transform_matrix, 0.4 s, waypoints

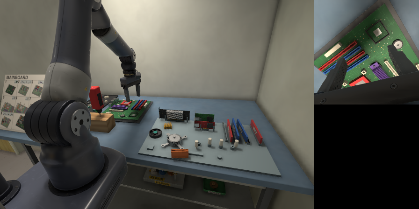R 530 29 117, 1 0 -100, -94 33 -1, 74. Base. Camera -183 -334 424, 86 28 -42, 27 -96 -7
matrix: -0.332 -0.943 0.010 0.530 -0.943 0.332 0.004 0.029 -0.007 -0.008 -1.000 0.117; gripper: 0.074
base: 0.000 0.000 0.000

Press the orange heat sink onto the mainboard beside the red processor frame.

matrix: -0.668 -0.744 -0.001 0.426 -0.744 0.668 0.003 -0.078 -0.002 0.003 -1.000 0.117
